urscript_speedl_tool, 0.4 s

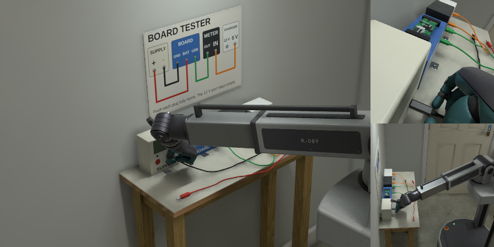R -68 1008 1673, -27 94 20, 82 11 56, 1, tips 18 33 105, 19 63 105, 7 34 81, -8 30 74, -18 31 65. Base. Camera 1041, -2 46 89, 100 4 0

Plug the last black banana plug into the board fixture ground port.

speedl(in_tool([-0.013, 0.003, -0.002, 0.00, 0.00, 0.00]), a=5)
rq_move(250)
set_thumb([-0.001, 0.003, -0.002])
set_index([-0.001, -0.003, 0.000])
set_middle([-0.002, 0.003, 0.011])
set_ring([-0.003, 0.002, 0.009])
set_little([0.000, 0.002, 0.008])
set_base([0.000, 0.000, 0.000])
